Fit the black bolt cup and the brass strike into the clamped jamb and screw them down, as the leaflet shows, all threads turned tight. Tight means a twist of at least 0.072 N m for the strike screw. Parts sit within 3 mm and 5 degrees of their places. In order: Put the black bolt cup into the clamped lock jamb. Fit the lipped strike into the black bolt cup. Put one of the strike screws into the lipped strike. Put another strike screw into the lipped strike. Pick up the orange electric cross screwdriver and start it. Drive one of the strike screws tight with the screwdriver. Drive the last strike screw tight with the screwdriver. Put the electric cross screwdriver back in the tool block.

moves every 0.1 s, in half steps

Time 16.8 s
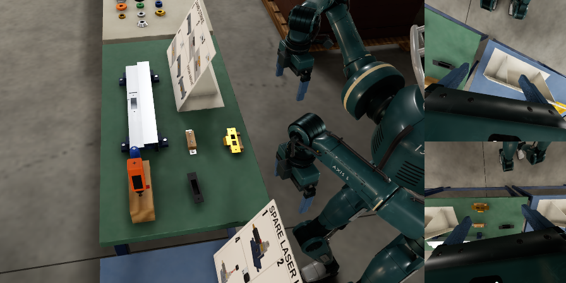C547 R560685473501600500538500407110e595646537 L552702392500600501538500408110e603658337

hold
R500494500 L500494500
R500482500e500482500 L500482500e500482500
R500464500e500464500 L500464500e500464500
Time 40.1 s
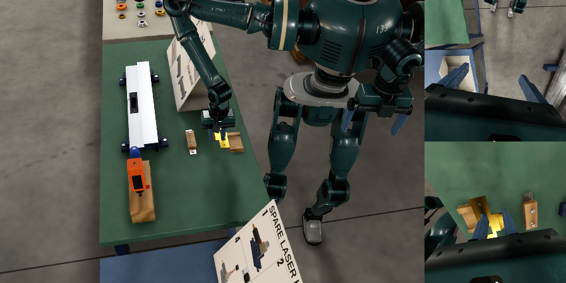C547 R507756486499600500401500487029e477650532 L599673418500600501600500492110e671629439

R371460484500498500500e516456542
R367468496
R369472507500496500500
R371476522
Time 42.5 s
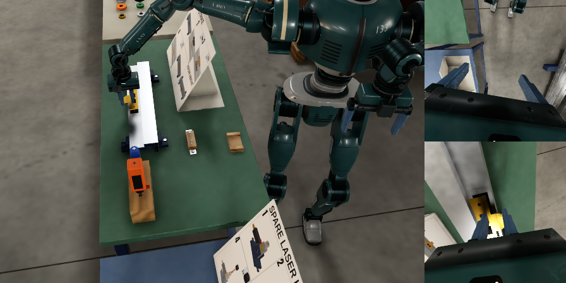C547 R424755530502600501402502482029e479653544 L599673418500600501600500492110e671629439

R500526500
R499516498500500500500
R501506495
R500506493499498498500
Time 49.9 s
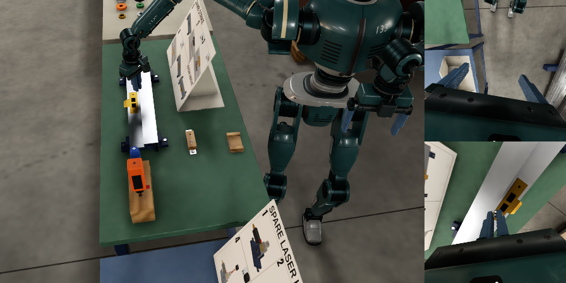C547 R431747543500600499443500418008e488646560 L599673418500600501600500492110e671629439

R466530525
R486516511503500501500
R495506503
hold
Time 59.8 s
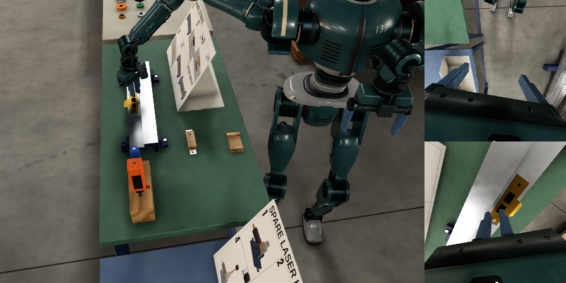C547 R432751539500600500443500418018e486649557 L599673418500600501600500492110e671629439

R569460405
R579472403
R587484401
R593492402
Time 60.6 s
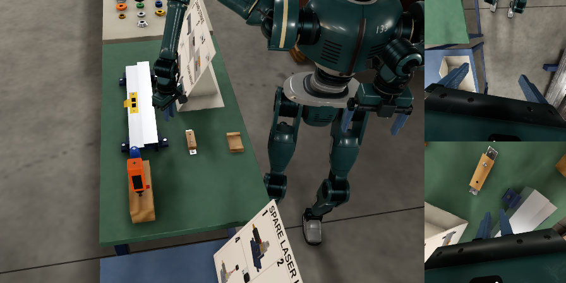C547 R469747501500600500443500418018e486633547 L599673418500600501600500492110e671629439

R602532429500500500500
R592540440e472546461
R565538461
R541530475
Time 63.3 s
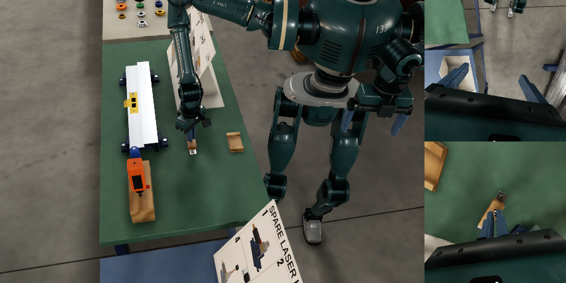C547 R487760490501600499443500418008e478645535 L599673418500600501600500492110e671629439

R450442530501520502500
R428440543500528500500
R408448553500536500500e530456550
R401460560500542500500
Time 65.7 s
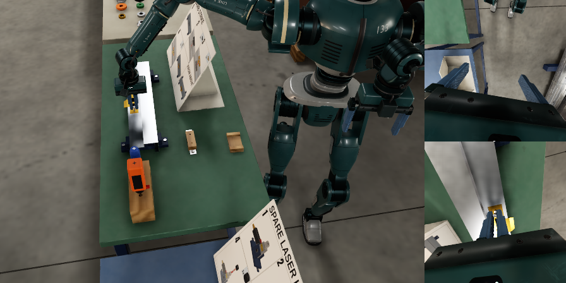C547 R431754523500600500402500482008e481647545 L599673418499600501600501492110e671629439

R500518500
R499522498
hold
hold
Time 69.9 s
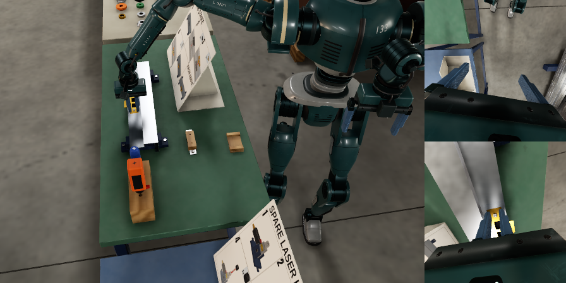C547 R431756523500600500402500482018e480648544 L599673418500600501600500492110e671629439

R510454482500514500500e511474519
R518434464498528501505
R526420442500544500500
R531414420499558498515
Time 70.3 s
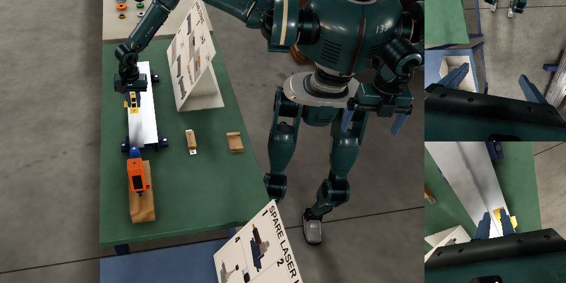C547 R434744516500600500400500501023e483640547 L599673418500600500600500492110e671629439

R534418409499570498500
R534422402499578498513
R534430398499584498500
R532434394499586498513e500478465
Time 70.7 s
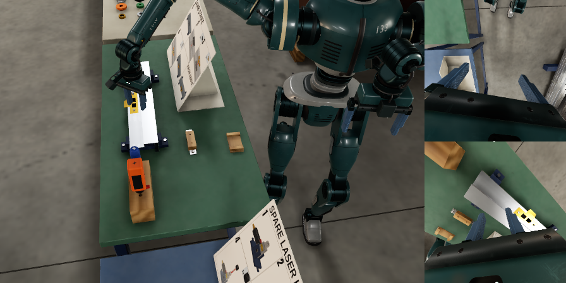C547 R441727496500600500415500552044e485631541 L599673418500600501600500492110e671629439

R530438391497584499500e495488461
R528440387497580499506e491496454
R527446386499574498500e487506447
R524454385499564498500e482520443
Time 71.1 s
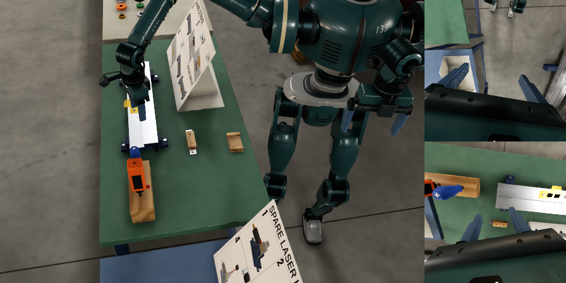C547 R447715473500600500456500590059e483629532 L599673418500600500600500492110e671629439

R520462390500546500500
R517466396498530501500
R514472403497518499500
R511480409497510499500
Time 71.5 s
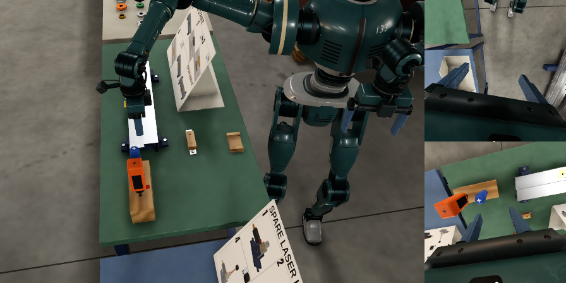C547 R450708452500600500480500598059e479635519 L599673418500600500600500492110e671629439

R510486412
R509492406e528472396
R509502394e538480377
R508514404
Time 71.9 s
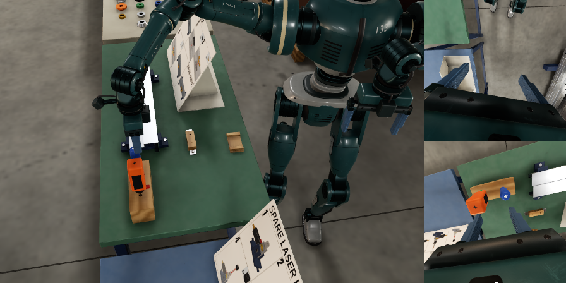C547 R451706433500600501483499598059e484633497 L599673418500600500600500492110e671629439

R504522430
R501518462
R500506484
hold
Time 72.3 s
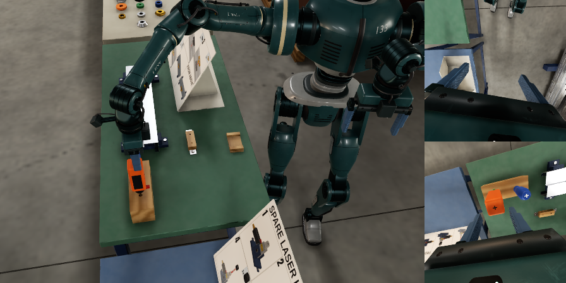C547 R451710423500600500482500598059e487636487 L599673418500600500600500492110e671629439

hold
hold
R497514502500500500497
R494530501500500500493
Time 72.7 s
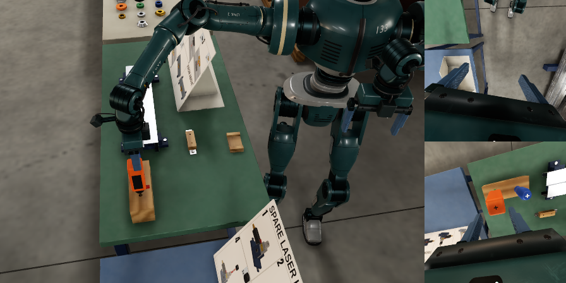C547 R451710423500600500482500598056e487636486 L599673418500600501600500492110e671629439

R489550502
R488560500
R491564501
R496558500
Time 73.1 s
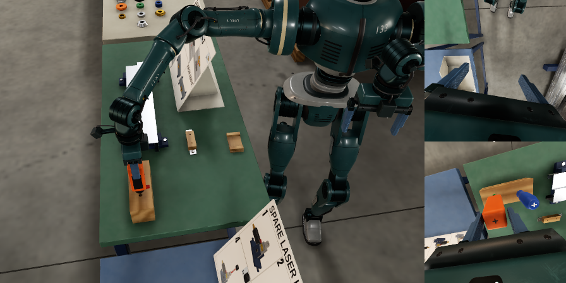C547 R449722423500600500482500598052e487642484 L599673418500600501600500492110e671629439

R500544500
R500528500
R500512500
R500504500
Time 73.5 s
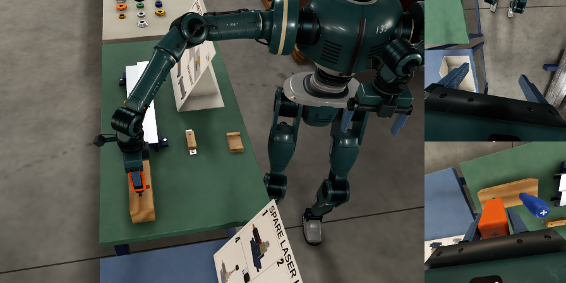C547 R449728423500600500482500598052e487645482 L599673418500600501600500492110e671629439

hold
R500500500500500500460
R500500500500500500460
R500500500500500500460
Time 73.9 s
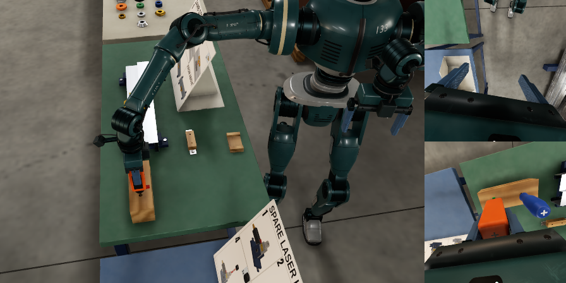C547 R449728423500600500482500598042e486645482 L599673418500600501600500492110e671629439

R500500500500500500460
R500500500500500500490
R500500500500500500490
R500500500500500500490
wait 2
R500486500
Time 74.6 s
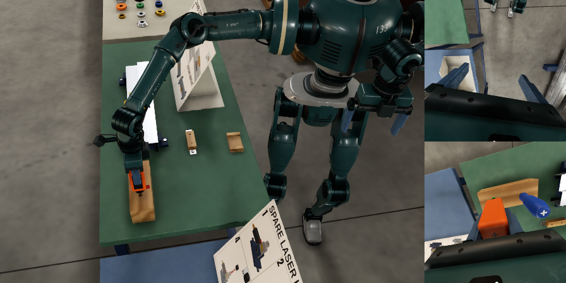C547 R449728424499600500482500598042e487645482 L599673418500600501600500492110e671629439

R500466500
R500434500
R504408502
R510398513500502500500
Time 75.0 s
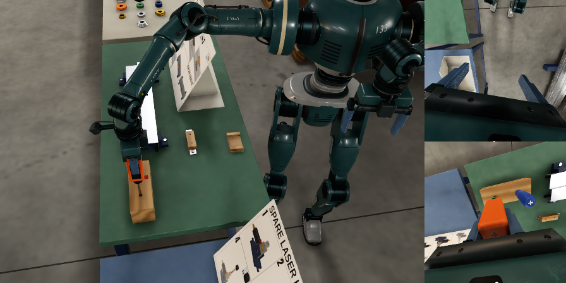C547 R449714424499600500482500598042e487639485 L599673418500600501600500492110e671629439

R519402528501506502500e493450554
R530416554502510499500e481460584
R537436573502514499500e479468604
R538454587499516498500e483474611
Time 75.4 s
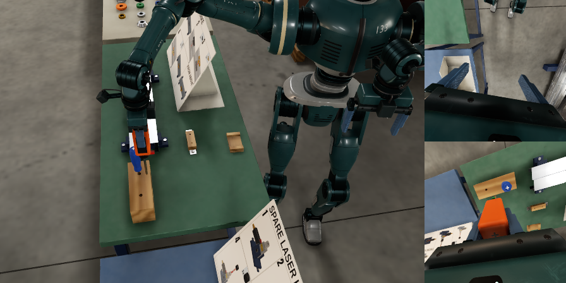C547 R455700433499600500489500599042e484630501 L599673418500600501600500492110e671629439

R536466590499516498500e497468603
R533474593502518499500e506468595
R526478601502520499500e514468597
R521484611502524499500e525466599
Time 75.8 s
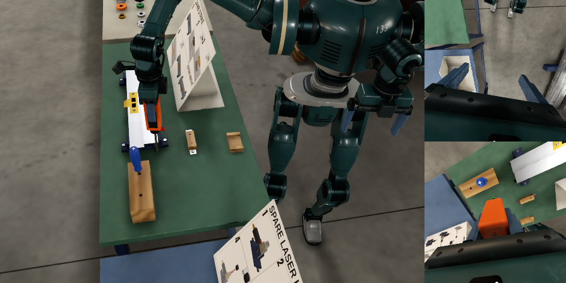C547 R462694455499600499503501600042e485624522 L599674418500600501600500492110e671629439

R509490623502526499500e538460601
R499494634502530499500
R483502634502532499500
R469510634502532499500
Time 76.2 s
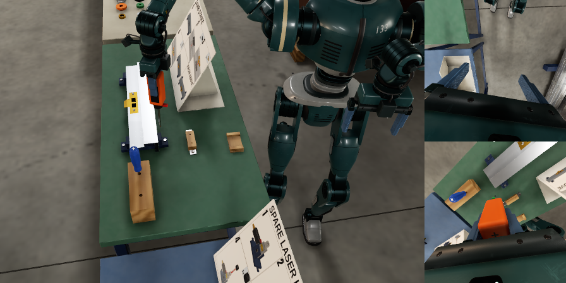C547 R461694481500600500524500597042e494616543 L599673418500600501600500492110e671629439

R454516628502530499500
R442522624500530500500
R429530615500528500500
R420538607501526502500
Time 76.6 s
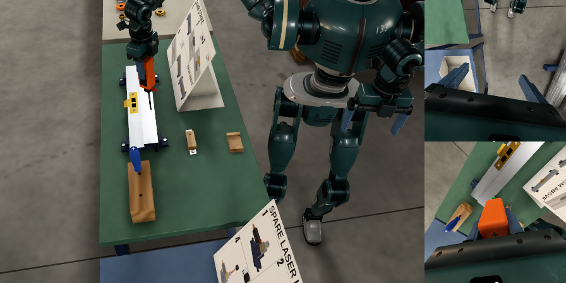C547 R449700506501600499543500590042e499617555 L599673418500600501600500492110e671629439

R415544591501524502500
R415552580501520502500
R427550561500516500500
R447540539501510502500
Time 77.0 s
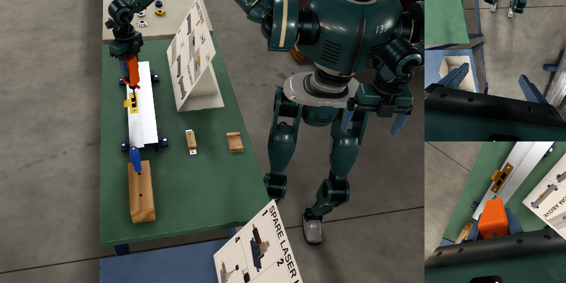C547 R433710521501600499555500583042e494624555 L599673418500600501600500492110e671629439

R469522519501506502500
R490508506
hold
hold
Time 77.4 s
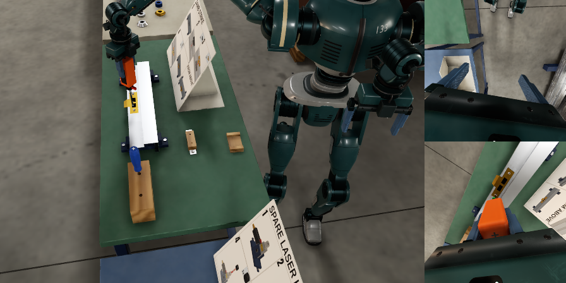C547 R431712523500600500557500582042e492627554 L599673418500600501600500492110e671629439

hold
R500502500
R501508502
R501512502
R501514502
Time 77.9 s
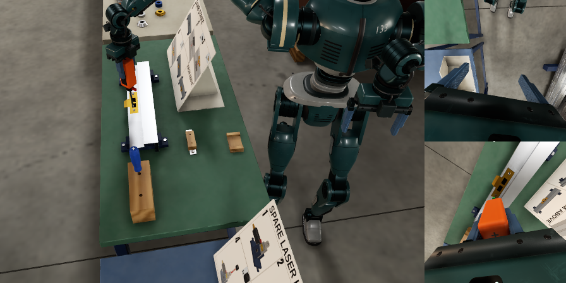C547 R431714523500600499557500582042e492627554 L599673418500600501600500492110e671629439

R501512502
R501510502
R500506500
hold
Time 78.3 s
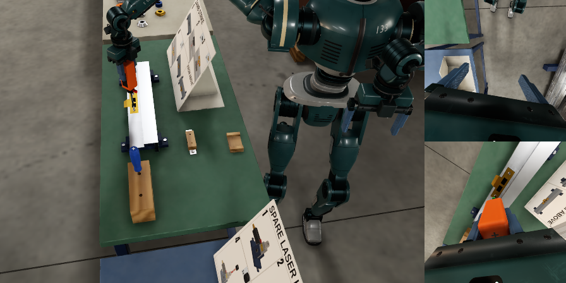C547 R431716523501600499557500582042e491628554 L599673418500600501600500492110e671629439

hold
R500504500
hold
hold
hold
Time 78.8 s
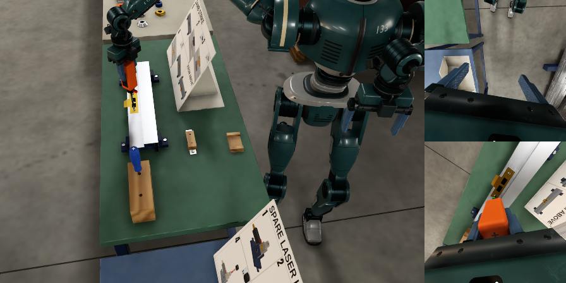C547 R431716523500600499557500582042e491628554 L599673418500600501600500492110e671629439

hold
hold
hold
hold
